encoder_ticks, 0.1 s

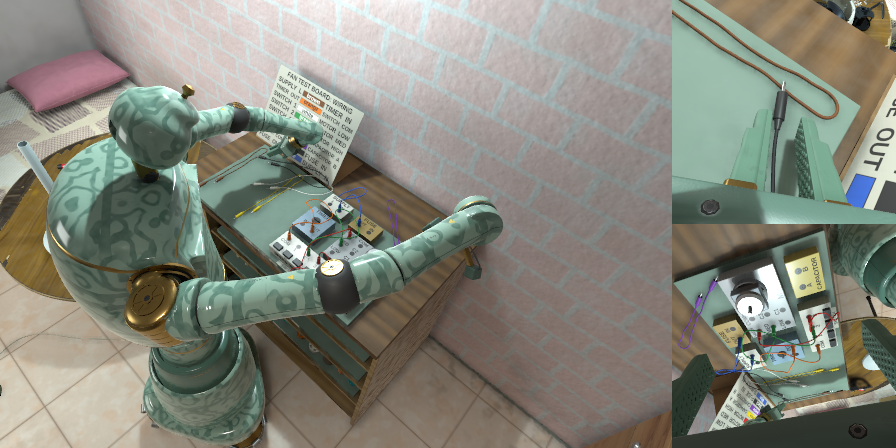R joints 113 17 -108 35 -90 124 39, 594 -181 1178, -18 34 -92, -89 -46 0, 110. L joints 61 48 -77 47 108 -138 20, 373 578 867, -64 40 -65, 53 85 0, 19. Torso joints 369. Base. Camera 207 -653 1948, 22 60 -77, 96 -26 7
3330,2244,814,2450,1018,3461,2491,110,2746,2598,1173,2587,3275,483,2275,19,369,0,0,2048

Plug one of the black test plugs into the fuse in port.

3330,2245,814,2450,1019,3461,2491,110,2744,2592,1173,2576,3266,490,2267,19,369,0,0,2048
